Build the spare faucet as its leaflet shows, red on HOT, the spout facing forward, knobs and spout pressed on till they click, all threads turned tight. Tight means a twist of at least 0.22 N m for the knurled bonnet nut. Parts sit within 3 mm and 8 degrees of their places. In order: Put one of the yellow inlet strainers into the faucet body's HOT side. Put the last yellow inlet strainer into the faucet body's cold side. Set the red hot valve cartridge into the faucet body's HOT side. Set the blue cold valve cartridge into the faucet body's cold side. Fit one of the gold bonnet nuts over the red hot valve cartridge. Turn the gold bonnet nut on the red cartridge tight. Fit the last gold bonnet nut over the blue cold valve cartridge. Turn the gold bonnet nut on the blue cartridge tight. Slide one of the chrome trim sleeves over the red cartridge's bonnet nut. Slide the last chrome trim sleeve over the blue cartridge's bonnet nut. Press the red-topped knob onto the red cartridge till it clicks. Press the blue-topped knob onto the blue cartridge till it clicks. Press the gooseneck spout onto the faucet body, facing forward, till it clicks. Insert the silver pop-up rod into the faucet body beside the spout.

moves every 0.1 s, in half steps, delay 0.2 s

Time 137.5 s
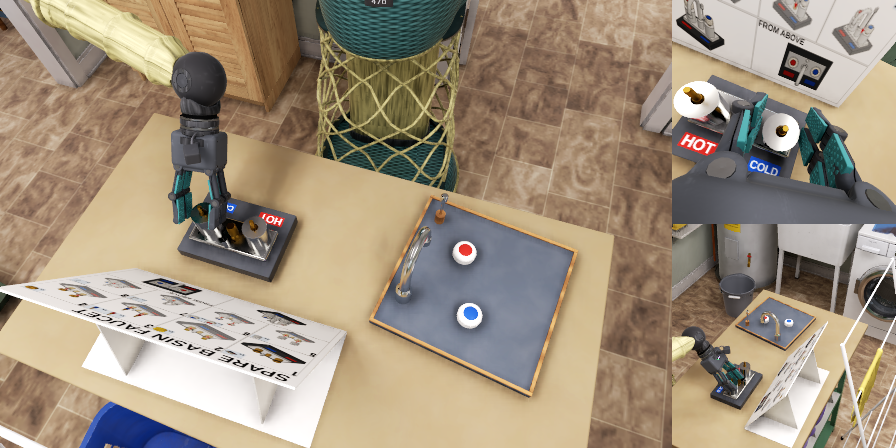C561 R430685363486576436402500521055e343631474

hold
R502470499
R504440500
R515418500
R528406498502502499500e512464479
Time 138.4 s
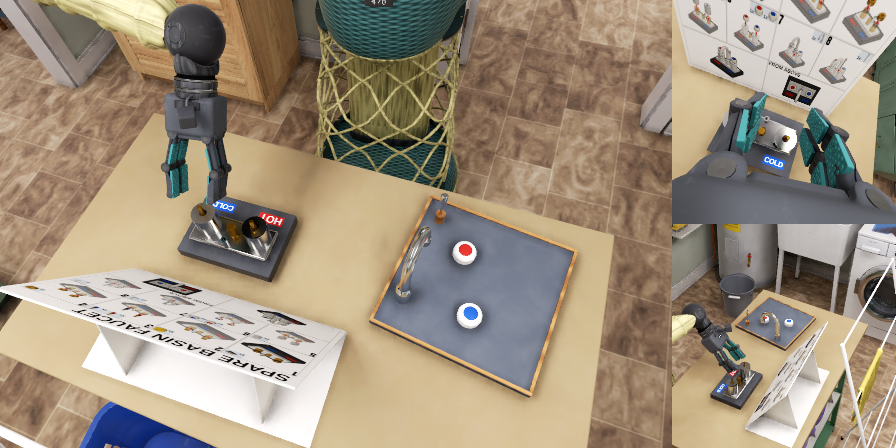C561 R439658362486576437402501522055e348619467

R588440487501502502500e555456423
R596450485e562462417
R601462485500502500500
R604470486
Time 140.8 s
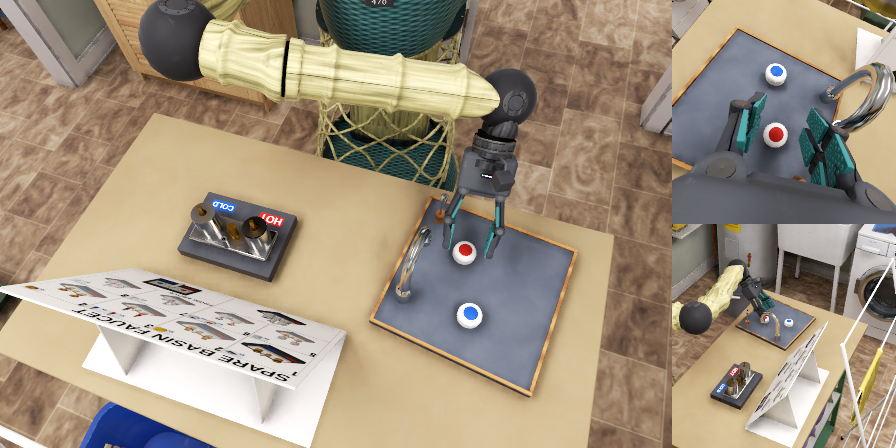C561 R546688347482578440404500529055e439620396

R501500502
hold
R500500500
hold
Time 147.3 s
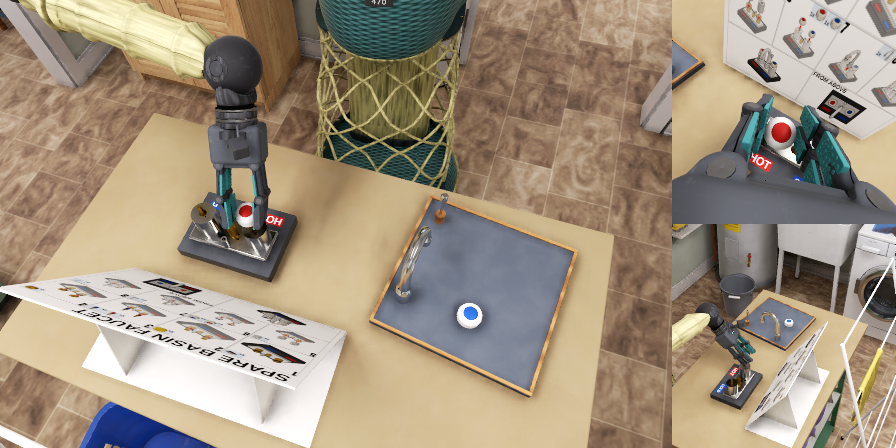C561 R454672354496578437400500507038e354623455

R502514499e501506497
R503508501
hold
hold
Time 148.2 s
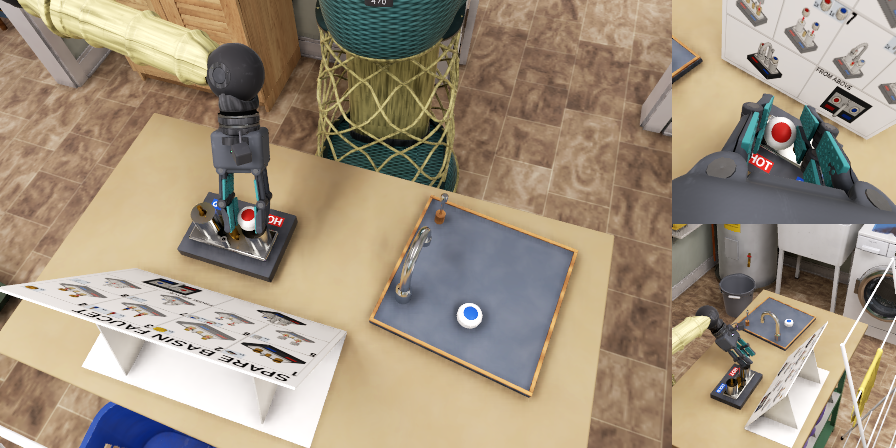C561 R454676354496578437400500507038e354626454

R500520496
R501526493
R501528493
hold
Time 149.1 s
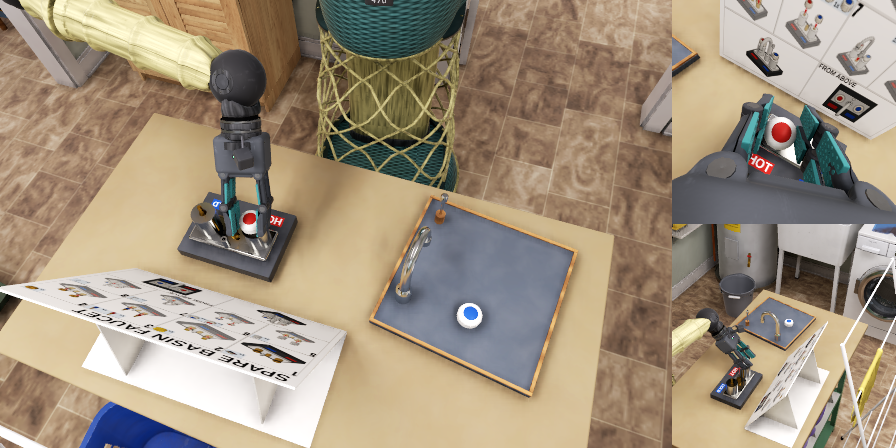C561 R454678354496577437400500507038e354627454

R501496502
hold
hold
hold
hold
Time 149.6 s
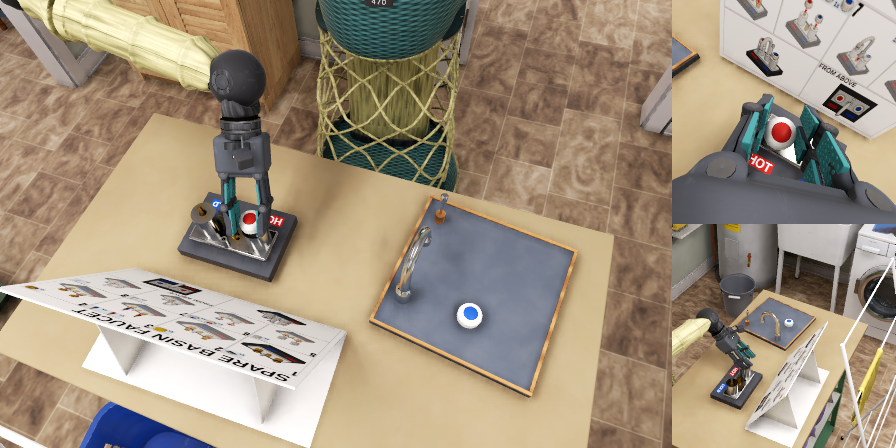C561 R454678354496577437400500507038e354626454

R501496502500500500512
hold
hold
hold
hold
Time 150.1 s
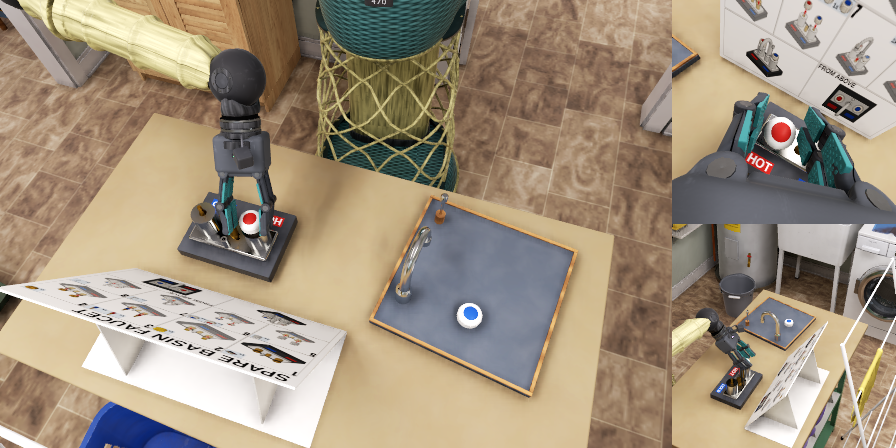C561 R454677355496577437400500507050e354626455

hold
hold
R502472499
R507442497500498500500e505480498
R534430487500494500500
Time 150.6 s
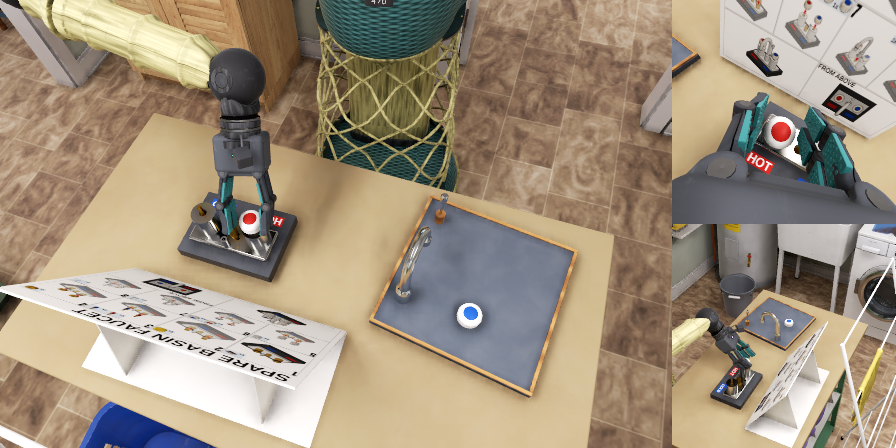C561 R454675354496577437400500507050e354625455

R564434476500492500503
R586446466500492500500
R597464463500494500500
R601476461498494501500e570482421
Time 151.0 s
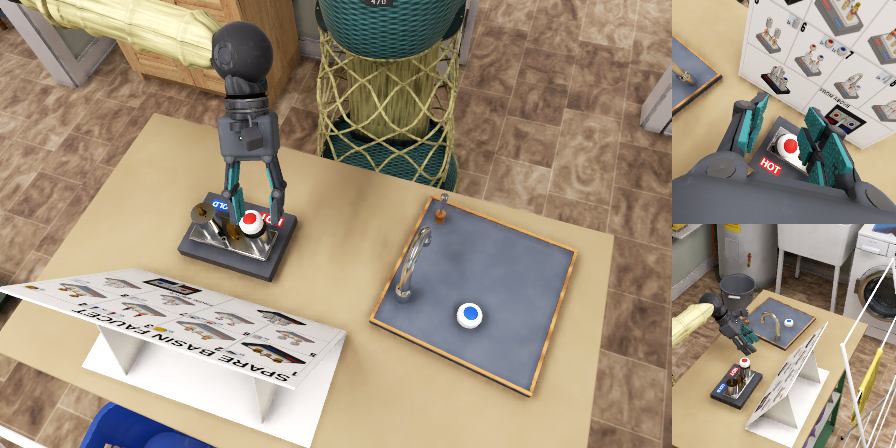C561 R466661350500577437400501501050e361618446

R603486460498494501500e571488424
R602494459500494500500e576490426
R602498459499494498500e580496429
R603506460497494499500
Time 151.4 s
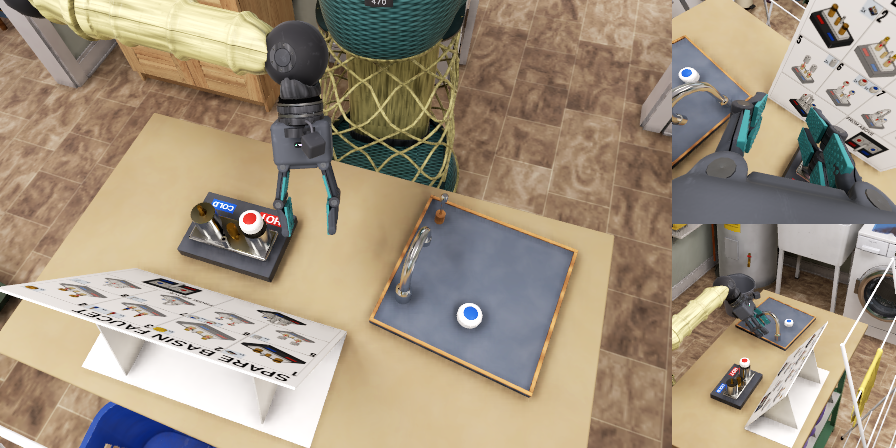C561 R488657341502577437400500497053e378614428

R603512460497494499503
R601516461498494501500
R599524462498494501500e583512445
R597532463497494499500e582526448
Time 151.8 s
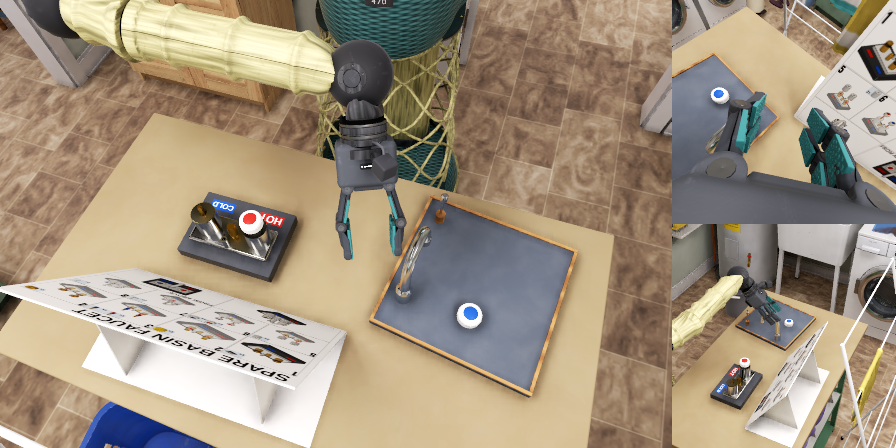C561 R511660332505577437400500493056e396613414

R595542462499494498500e578528454
R589552464499494498500
R584562467497494499500
R571572472497492499500
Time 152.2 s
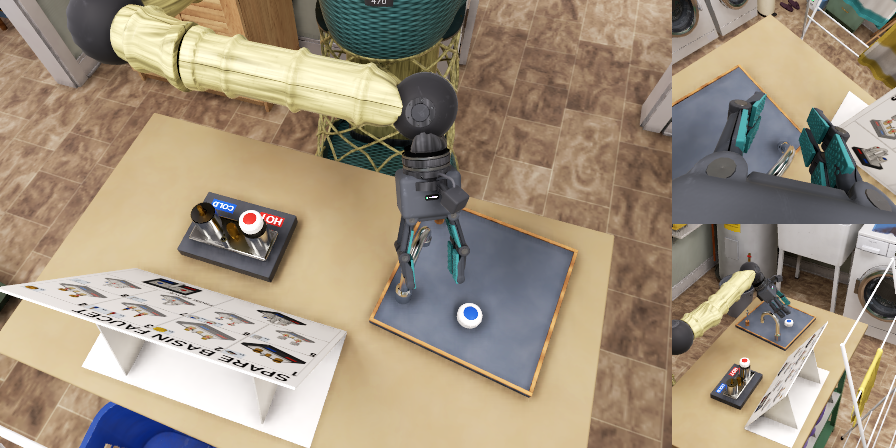C561 R532669324508577437401501489056e415618403

R554580478498492501500
R533574485
R518560492497496499500
R507532497
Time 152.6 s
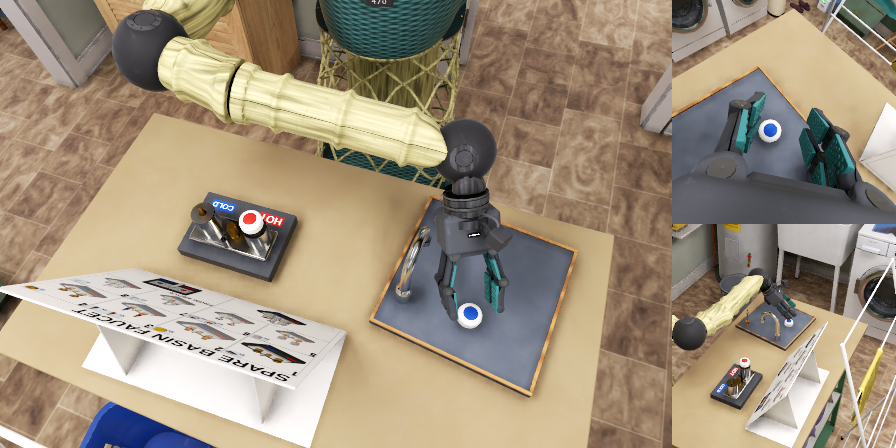C561 R545685318510577437401500484056e427627398

hold
R498500501
hold
R500500500
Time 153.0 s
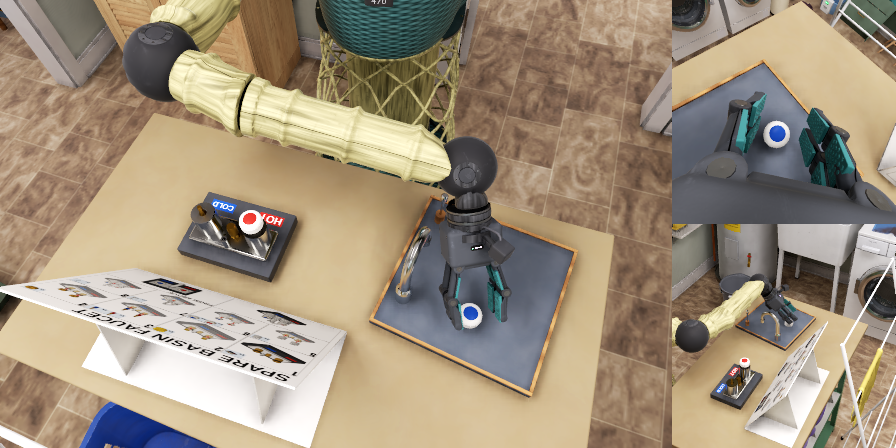C561 R546689318511576436401500483056e427629397

hold
hold
R502516499
R503532497e501528497
R501538497e504528498
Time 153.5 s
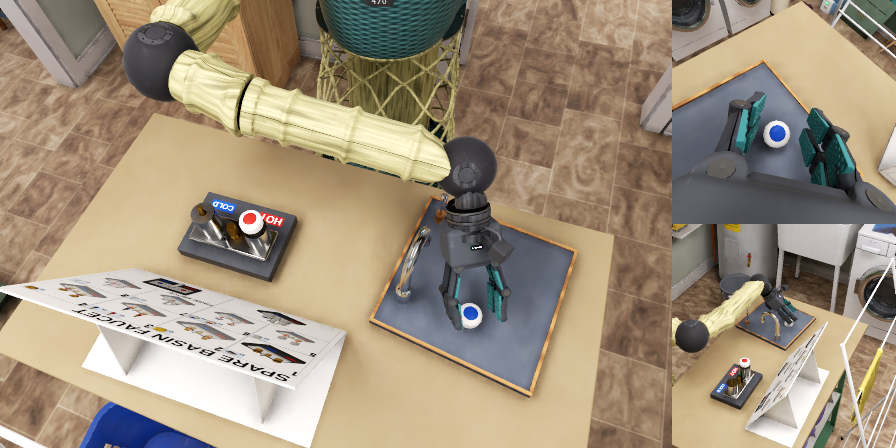C561 R546690318511576436401501483056e427630397

R500532500500500500492e504516498
R501520502e504510498
Re502502499
hold
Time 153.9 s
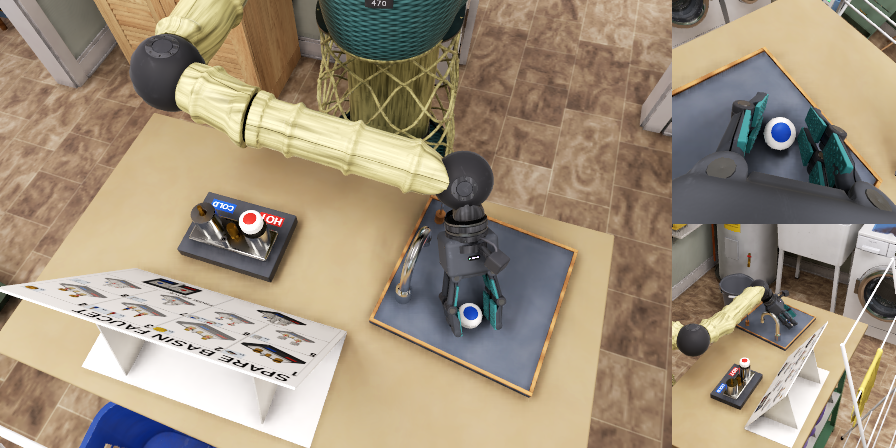C561 R546696317511576436401501483048e428634397

R500500500500500500480
hold
hold
hold
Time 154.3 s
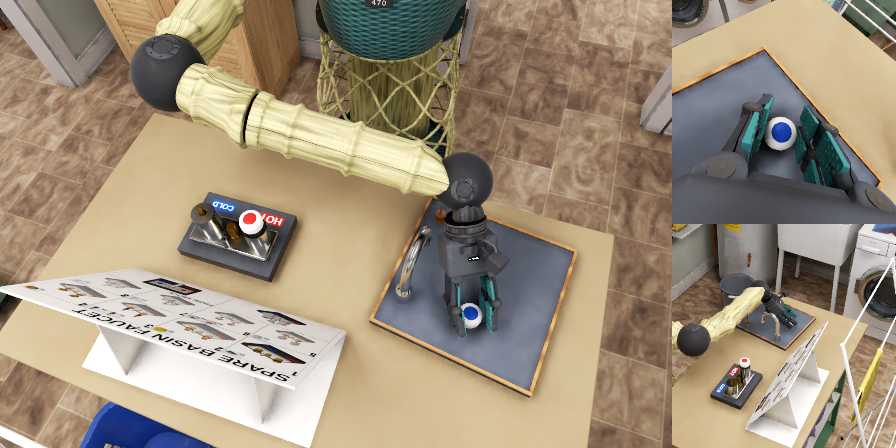C561 R546697318511576436401501483038e428635397

hold
hold
R496472502
R491444504500502500500
R478418510502506499500
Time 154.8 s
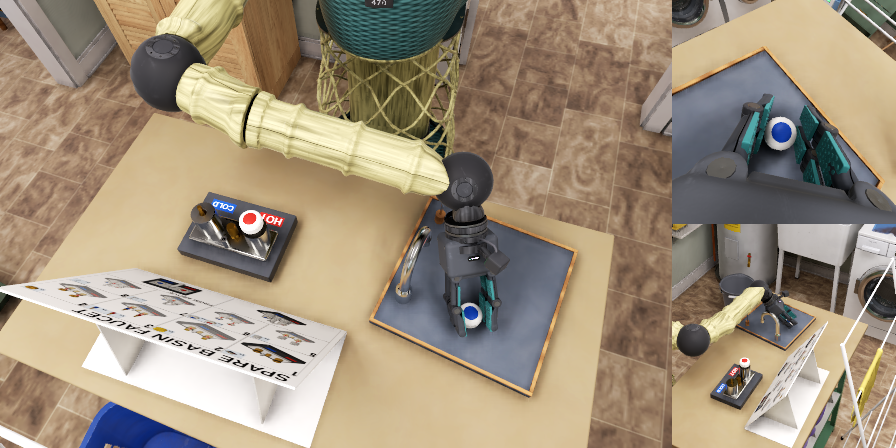C561 R546695318511576436401500483037e427633397

R467408515500508500500
R451408518500508500500e456452520
R438414523500508500500e448454526
R425422529500508500500e438456532
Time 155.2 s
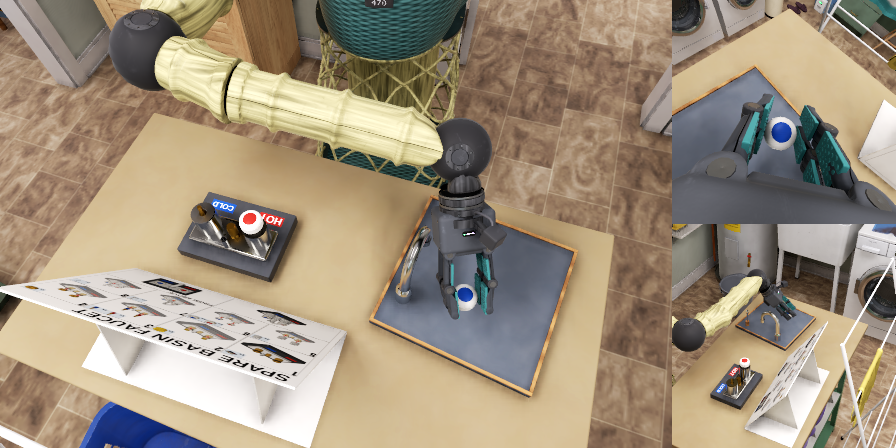C561 R538676321508576436401501488037e421623400

R418432532503508501500e431462537
R412442533503508501500e427468542
R406450536501508502500e422474546
R405458536500508500500e420478551
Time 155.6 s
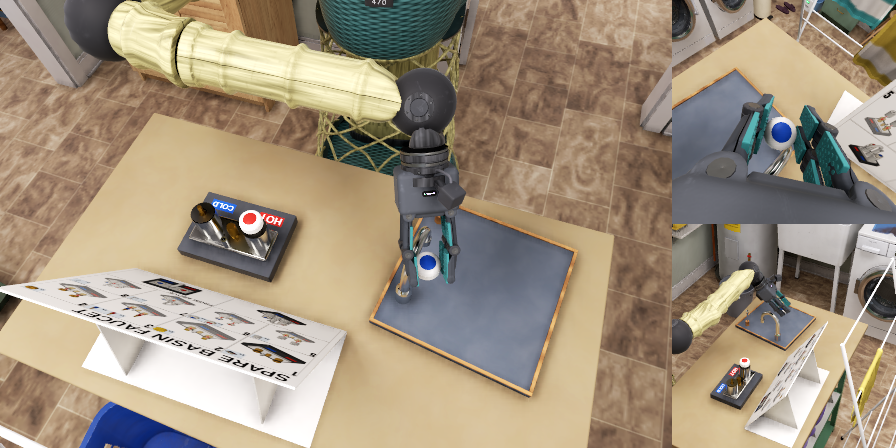C561 R521661328505576436400501494037e406614409

R401466538500508500500e420482556
R399472539501508502500e419492558
R397476540503508501500
R397484540502508499500
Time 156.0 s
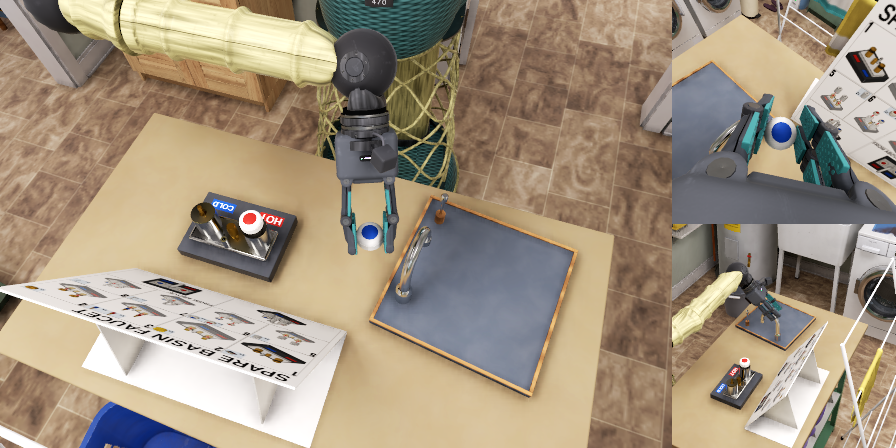C561 R499653336501576435400500499037e388611421

R397488540500508500500
R397494540501508502500e425512571
R395500540501508502500
R395506540500508500500
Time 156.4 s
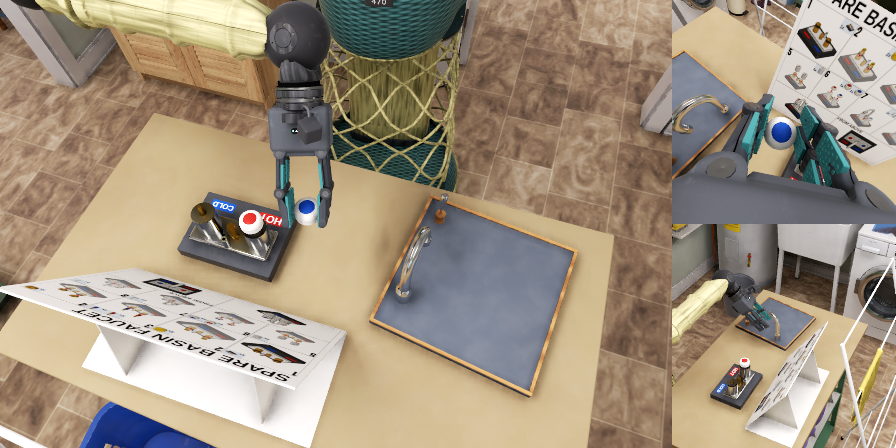C561 R477650345497576435400501505037e371611436

R395510540502508499500
R399518539503508501500
R401524538501508502500e443530583
R409532537501508502500e449536578
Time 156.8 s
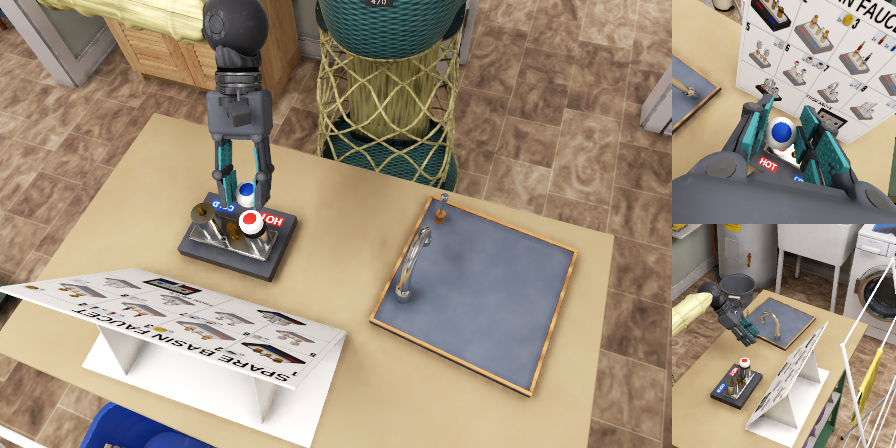C561 R454652354494576436401501511037e355615455

R414540534500510500500
R432546529500510500500
R450546520501508502500
R468546512501508502500
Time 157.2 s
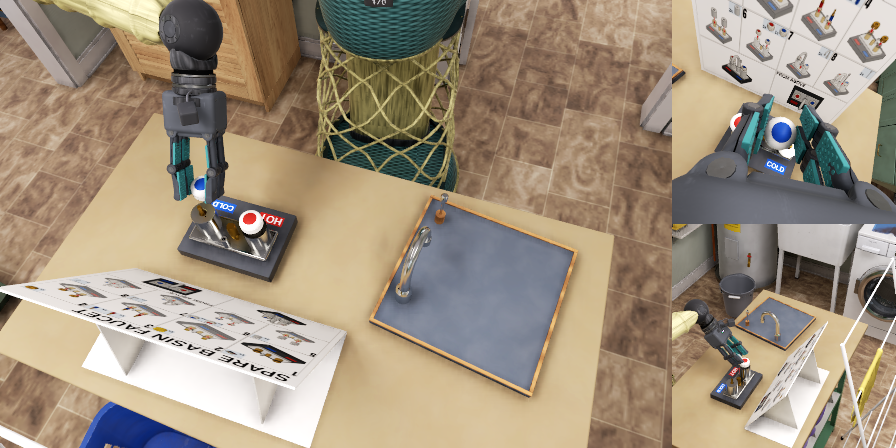C561 R435661361489576436401501517037e346622471

R484542507
R493532503500502500500
R498520501
R503510501
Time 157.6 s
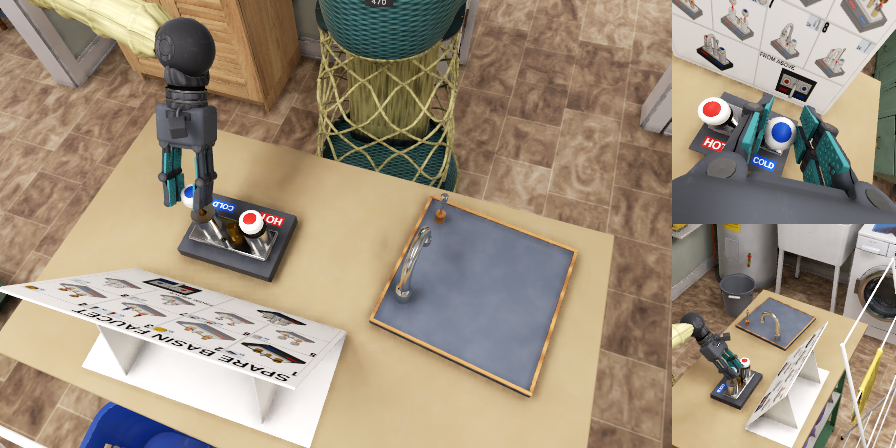C561 R430670363487576437402500521037e344626475

hold
hold
R500500500
hold
hold
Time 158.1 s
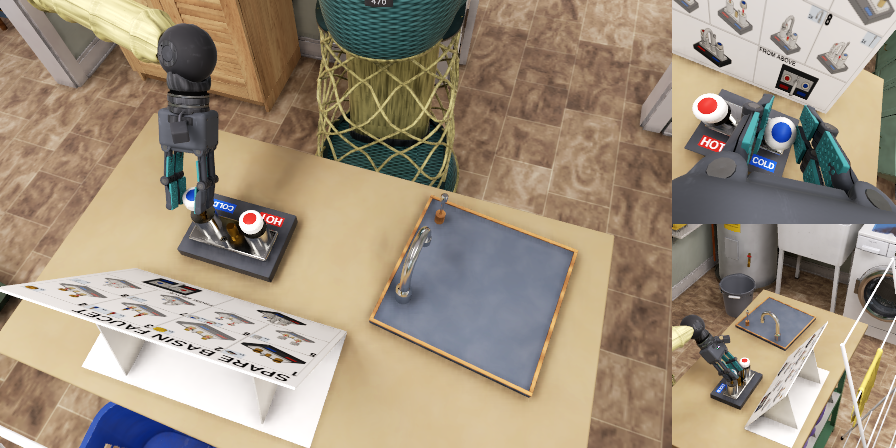C561 R430671363487576437402500521037e344626475

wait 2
R502506499
R502512499
R502516499
R502512499
R502506499
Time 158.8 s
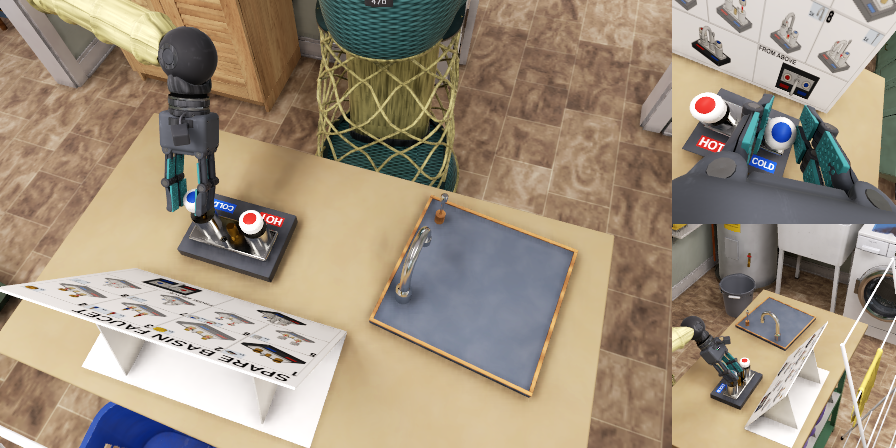C561 R430673363487576437402500521037e344627475

hold
hold
hold
R501508502
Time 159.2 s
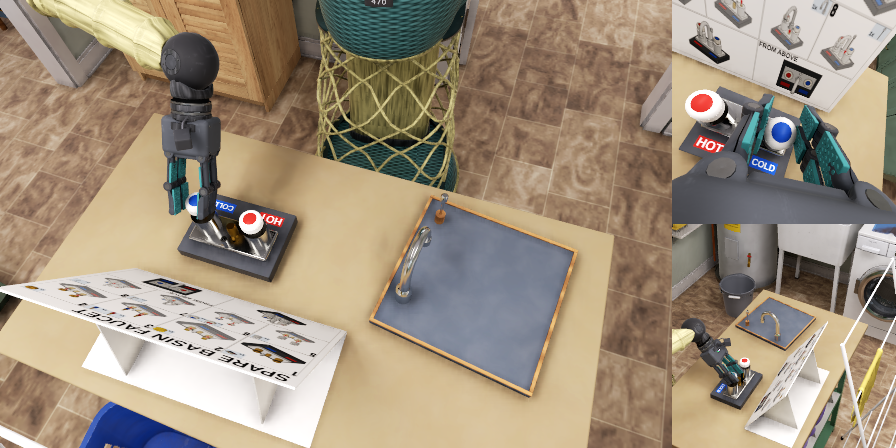C561 R430675363487576437402500521037e344628475

R500518500
R501520497e502514495
R501520497
R500520496
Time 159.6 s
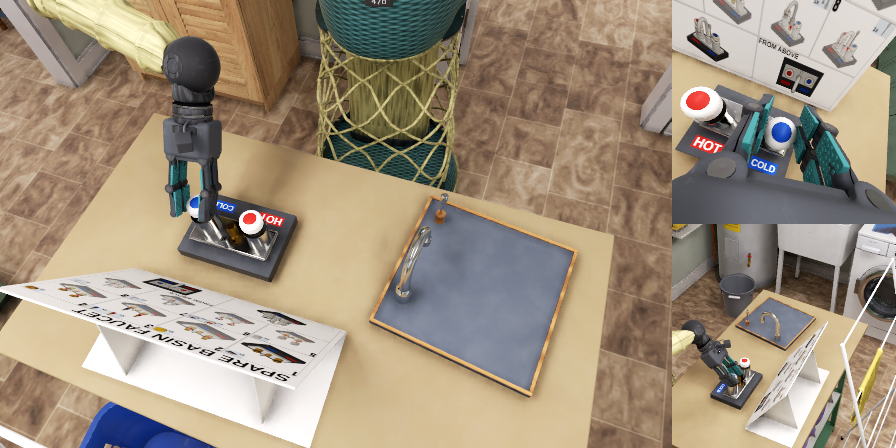C561 R430677362487576437402500521037e344629474

R499526494
R499528492
hold
hold
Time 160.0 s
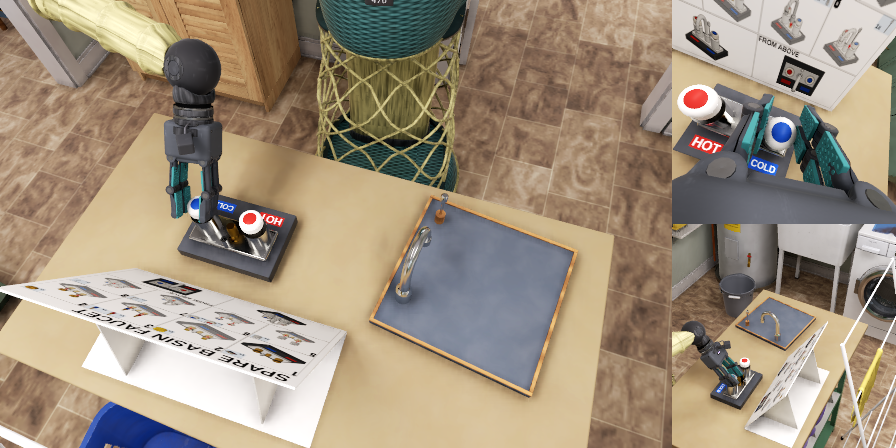C561 R430678363487576436402500521037e344630475

hold
hold
R500512496
R500498500
R500496500
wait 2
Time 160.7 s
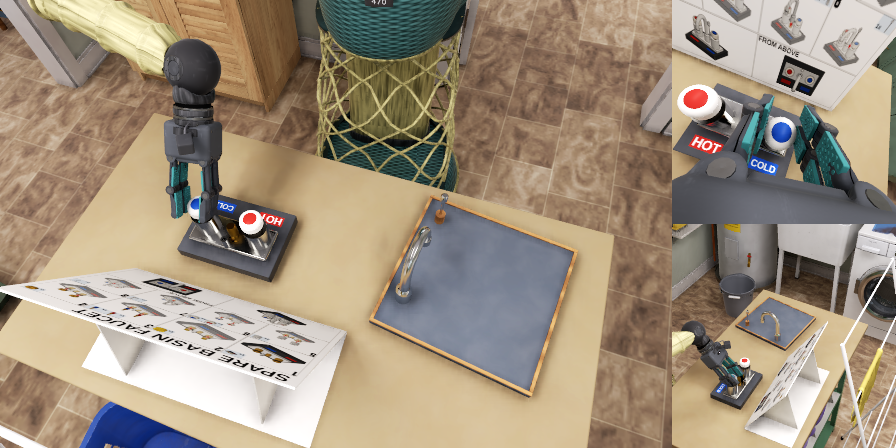C561 R430678363487576437402500521037e344629475

hold
hold
R502496499500500500512
hold
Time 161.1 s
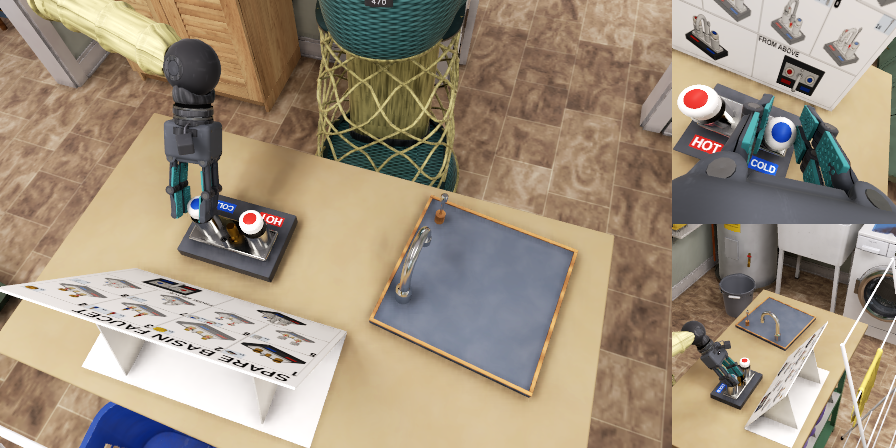C561 R430678363487576437402500521037e344629475

hold
R501500502
hold
hold
hold
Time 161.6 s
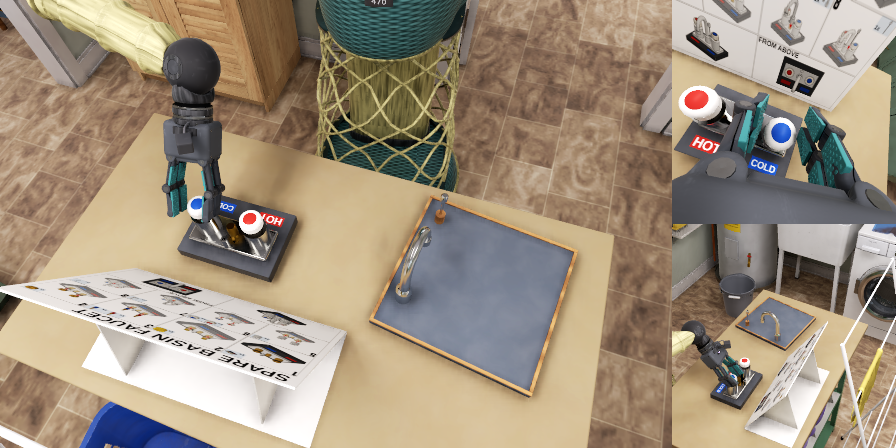C561 R430677363487576437402500521050e343629475

R502472499
R507446497500502500497
R534438489502506499500
R564442478502510499500e540468423
R586456468501510502500e552470402
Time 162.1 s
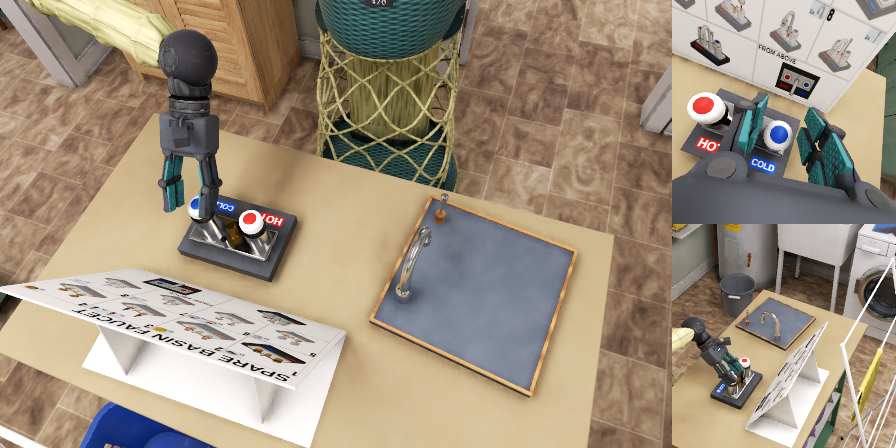C561 R431670362486576437402501522047e345625471

R595468464500508500500
R598478465500508500500
R598482465500508500496
R600486464500506500500e575478409
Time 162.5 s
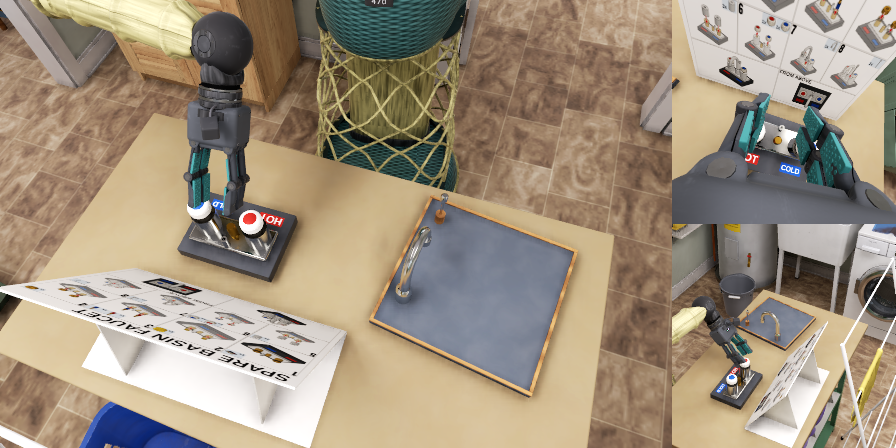C561 R450661355482577439404501529047e358617450

R600490464500506500500e578482415
R598492465500506500500e583488417
R598492465498506501500
R601496466498504501500
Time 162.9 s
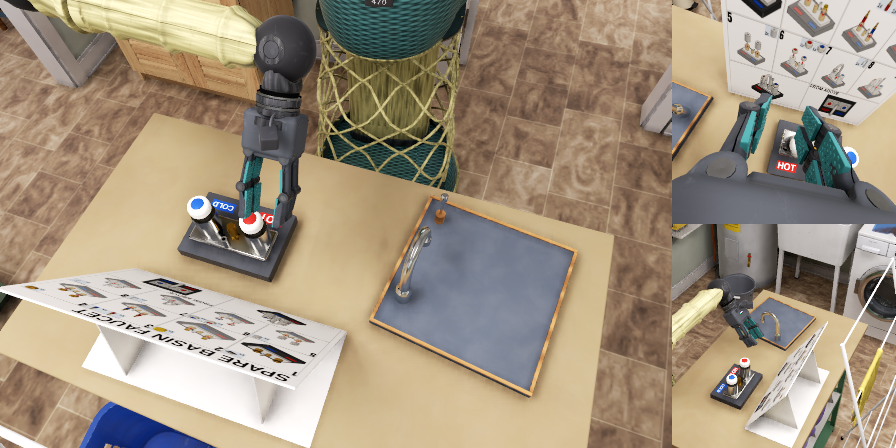C561 R471658347478577440406500534043e376613430

R601500466500504500497
R598500465499506498500
R596502465499508498500e595500442
R594504466500508500500e596504446
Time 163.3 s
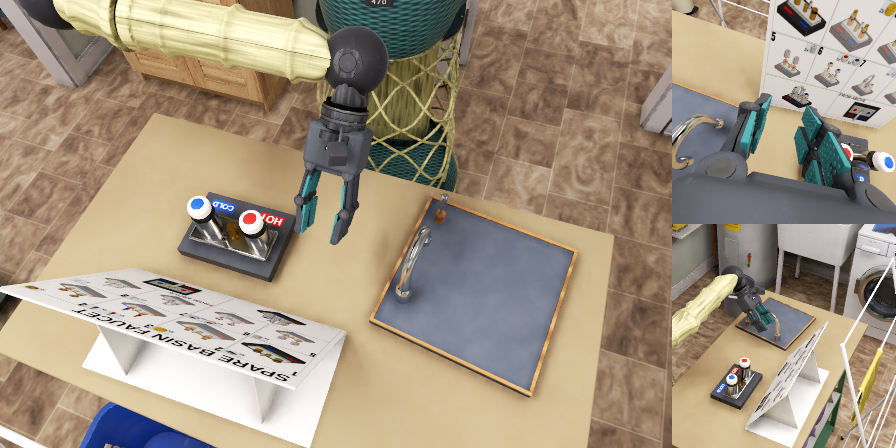C561 R493658339476577441407500538040e397610415

R591508468500506500500
R574510473498508501500
R551512482498508501500
R526508490
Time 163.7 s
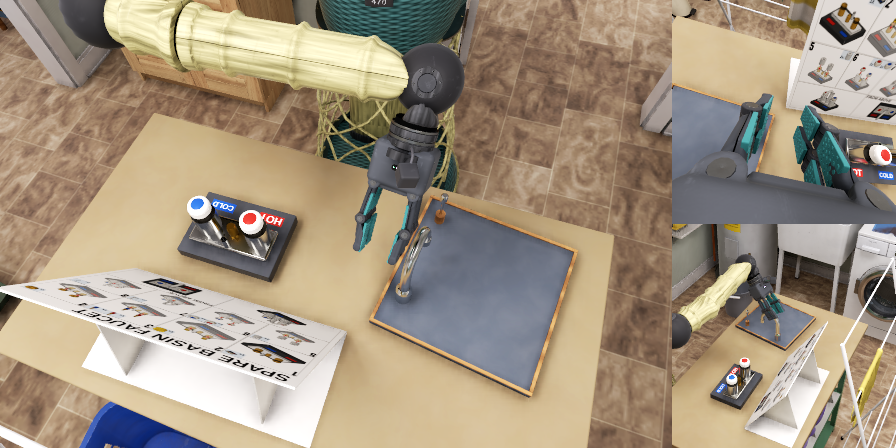C561 R513659332472578443410500544040e417610404

R507502497499500498500
hold
hold
R501500502
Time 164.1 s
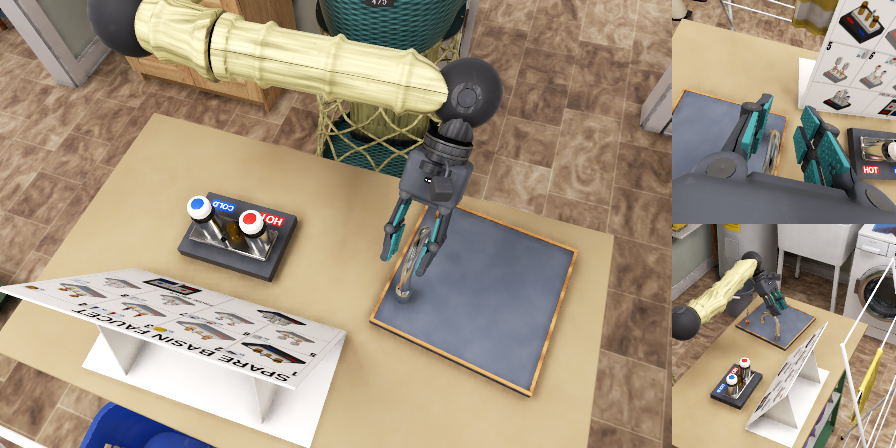C561 R518661330471577444411500546040e421611402

hold
hold
hold
R502522499
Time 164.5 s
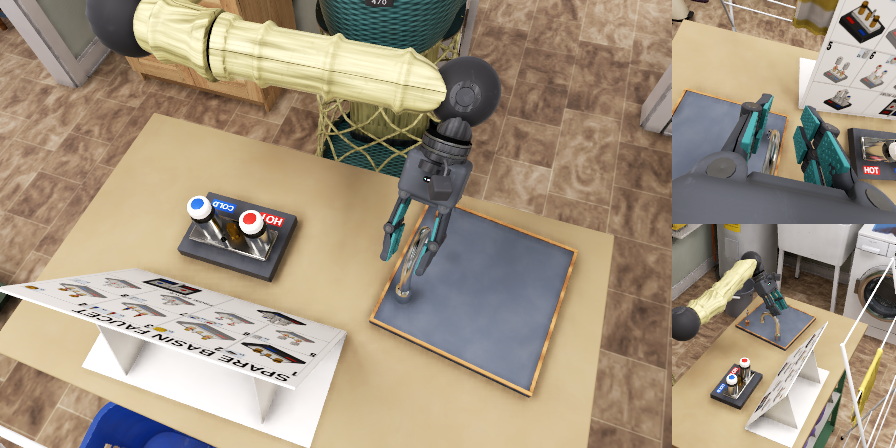C561 R519661330471577444411500546040e421611402

R503544497
R501554497500498500500
R502552499
R500548500
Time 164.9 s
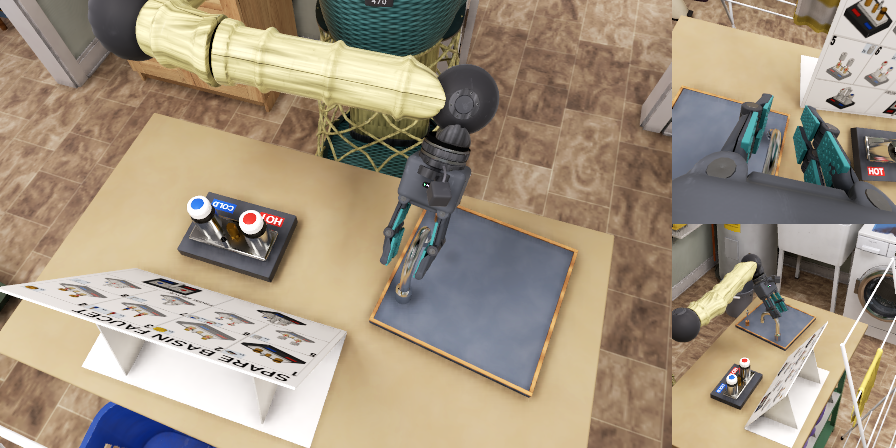C561 R519667330471577444411500546040e421615402

R500544500500500500486
R500528500
R500510500
hold
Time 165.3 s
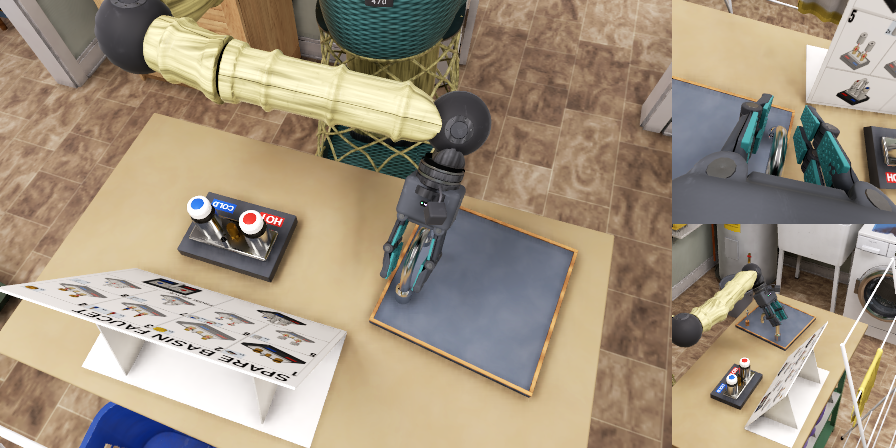C561 R519677330471577443411500545028e421619401

R501498502500500500482
hold
R502500499
hold
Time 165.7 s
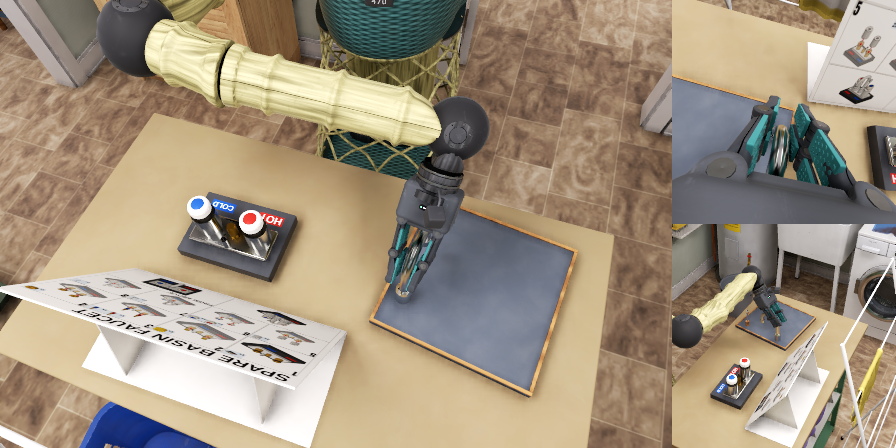C561 R519677330471577443411500545016e421619401

hold
hold
R500478500e496498502
R500456500
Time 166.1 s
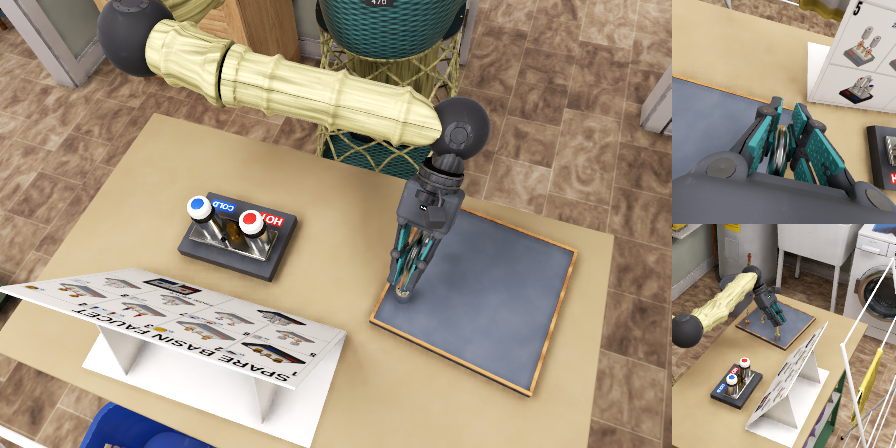C561 R519677330471577444411500546016e422619401

R495442498
R488434497
R473424494502498499500
R458414495502496499500
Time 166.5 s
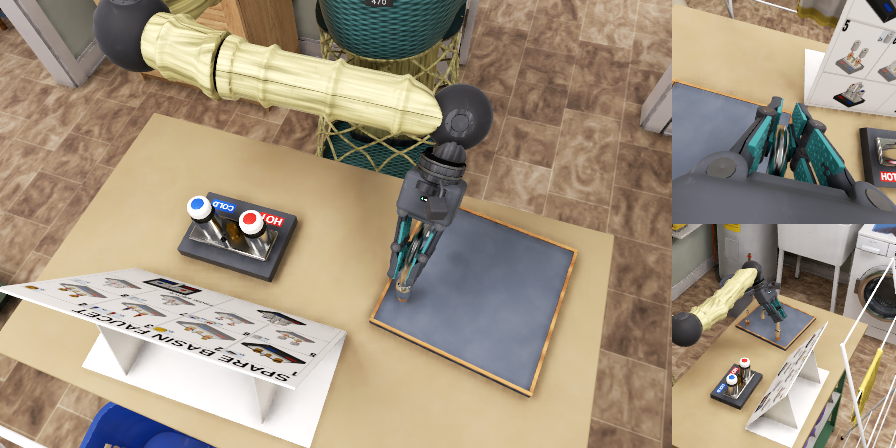C561 R518668329471577443411500545016e420614402

R442414502502496499500
R428422510502496499500
R417438515e427482542
R411448520502498499500e420490547
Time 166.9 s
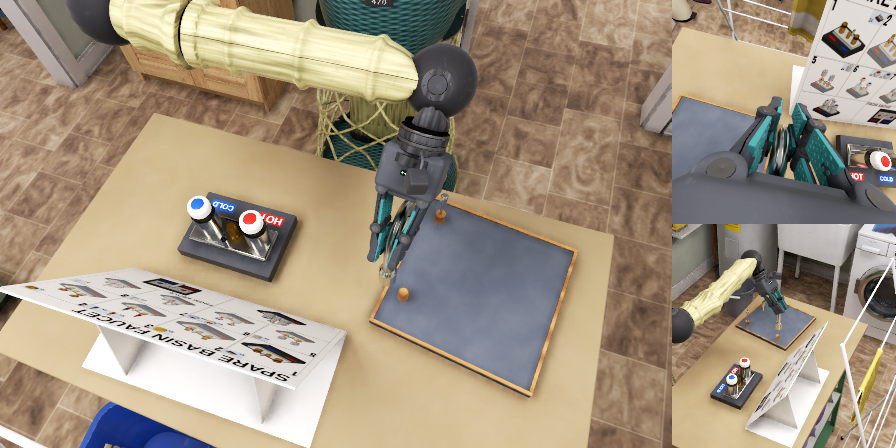C561 R507650329473578443410500543016e409605409

R406462525503496501500e418492552
R404468530e416496557
R402480535502498499500
R401492538502498499500
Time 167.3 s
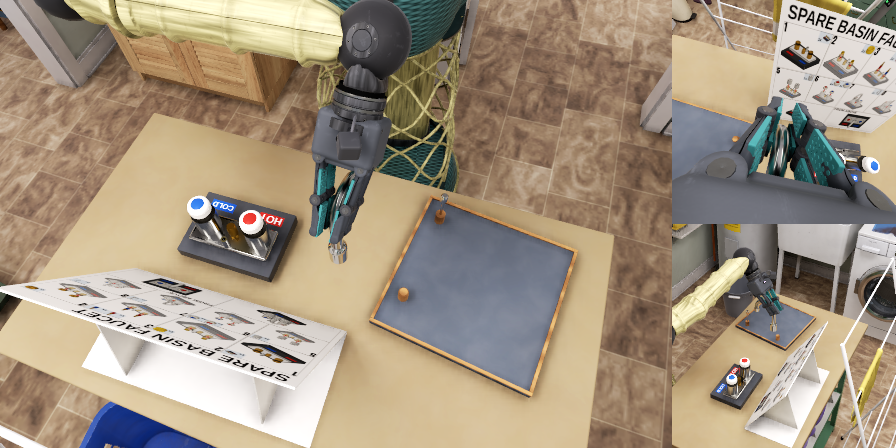C561 R487639334475578443408500540016e391604421

R402502540503496501500
R405512543503496501500e416522573
R409524545502498499500e421532573
R413536546502498499500e429536571
